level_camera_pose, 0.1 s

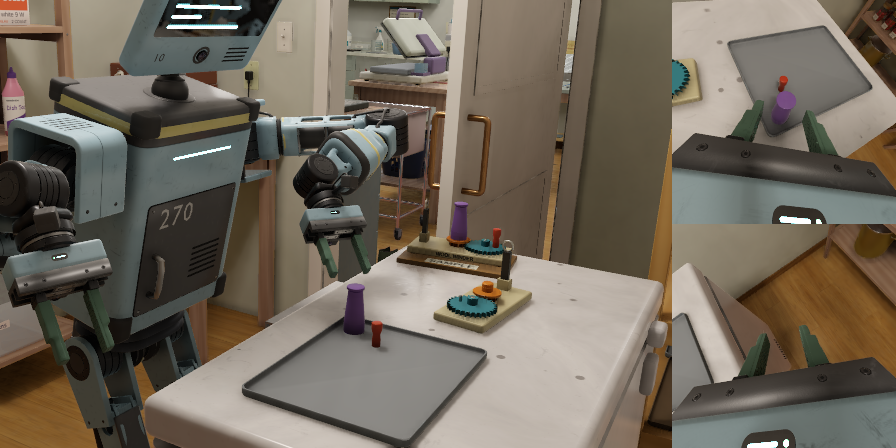R -281 392 817, 43 77 -47, -77 4 -64, 43. L 40 450 1300, 33 63 -70, -90 0 -43, 56. Base. Camera 563, 1 27 96, 100 -4 0
R430598454543577453423504436043 L510613575533563430410500457056 B500500500

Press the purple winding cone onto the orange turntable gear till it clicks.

hold
